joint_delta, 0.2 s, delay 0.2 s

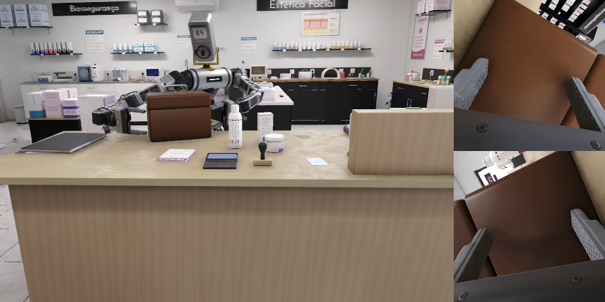R joints -28 66 42 54 -29 88 8, 346 -601 1029, 78 62 -9, -19 9 -98, 91. L joints 72 -14 -85 48 -29 26 -158, 477 -320 1029, 3 -99 -15, 26 -13 96, 90. Torso joints 420. Camera 1740 -1332 1305, -73 63 -26, 66 75 -2

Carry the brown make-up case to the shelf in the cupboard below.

R481484517551492469513500 L497470502471497502497500
